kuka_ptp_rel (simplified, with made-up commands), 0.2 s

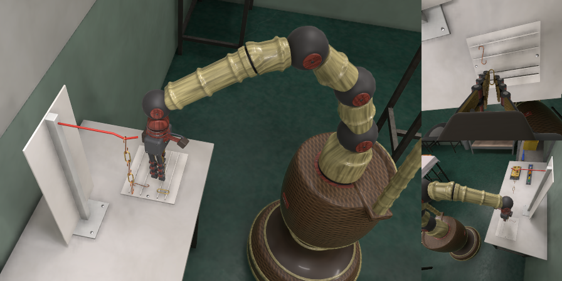R joints 4 22 19 79 6 60 24, 679 -13 79, 2 9 -100, -51 -85 -9, 14. Torso joints 25. Base. Camera 737 744 1138, -18 -62 -76, -98 20 6

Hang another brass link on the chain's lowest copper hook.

PTP_REL {A1 1.40, A2 1.76, A3 -1.20, A4 -2.29, A5 5.61, A6 4.08, A7 2.67}
GRIP(8.6)
